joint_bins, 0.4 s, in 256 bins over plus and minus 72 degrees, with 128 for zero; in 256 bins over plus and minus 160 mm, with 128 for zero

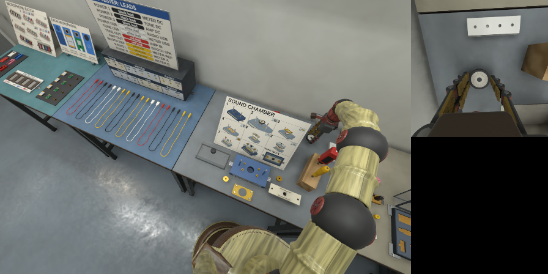R joints -3 64 19 44 0 53 80, 822 44 38, 0 0 -100, -97 -23 0, 54. Torso joints 314. Base. Camera 35 232 987, 37 29 -88, 61 -79 0

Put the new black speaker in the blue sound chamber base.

128 119 129 134 128 130 128 85 128 128 128 128
